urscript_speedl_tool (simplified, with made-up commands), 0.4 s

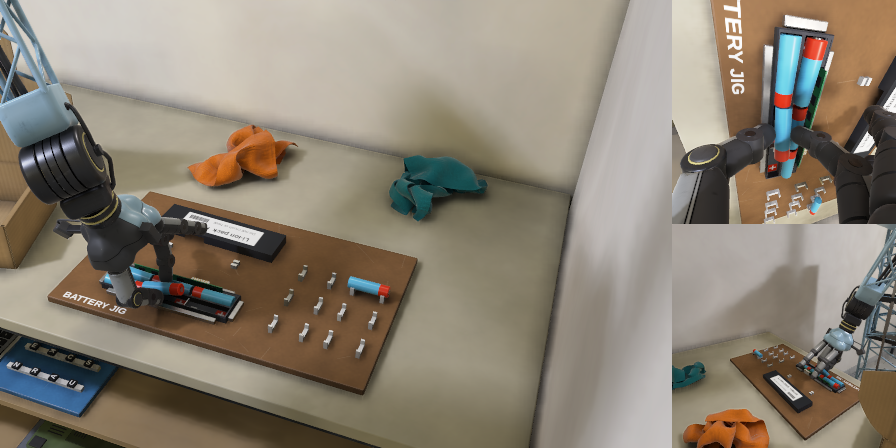R -242 788 869, 30 92 24, 25 -32 92, 16, tips 0 -22 175, 30 96 176, 0 17 178, -30 108 170. Camera 839, 3 61 80, 100 -4 0

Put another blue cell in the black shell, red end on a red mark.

speedl(in_tool([-0.002, 0.003, -0.009, 0.00, 0.00, 0.00]), a=5)
rq_move(209)
set_thumb([0.000, -0.017, 0.000])
set_index([0.000, 0.000, 0.000])
set_middle([0.000, 0.017, 0.000])
set_ring([0.000, 0.000, 0.000])
